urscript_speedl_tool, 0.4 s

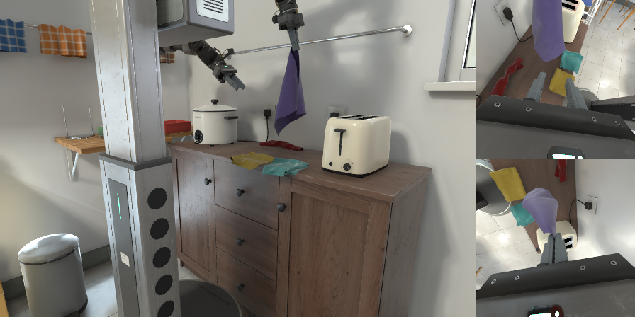R 231 -176 1196, 23 97 2, 69 -18 70, 2. L 5 -27 1275, 66 65 -38, -55 8 -83, 40. Base. Camera 1080, 0 23 97, 100 1 0

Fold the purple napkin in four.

speedl(in_tool([-0.018, 0.005, 0.006, 0.08, -0.39, -0.03]), a=5) # right
rq_move(255) # right
speedl(in_tool([-0.033, 0.049, 0.036, 0.39, 0.35, -0.24]), a=5) # left
rq_move(163) # left
set_base([0.000, 0.000, 0.000])
